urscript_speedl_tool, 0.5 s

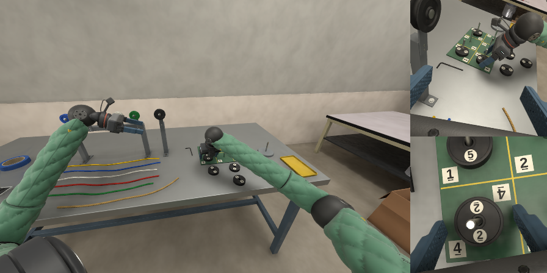R 20 481 670, -11 88 45, 97 0 24, 82. L -305 260 591, 86 38 35, 39 -4 -92, 110. Camera 510, 0 46 89, 100 0 0

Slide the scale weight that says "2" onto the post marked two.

speedl(in_tool([-0.005, 0.001, 0.006, 0.00, 0.00, 0.00]), a=5) # right
rq_move(158) # right
speedl(in_tool([0.000, 0.000, 0.001, 0.00, 0.00, 0.00]), a=5) # left
rq_move(0) # left
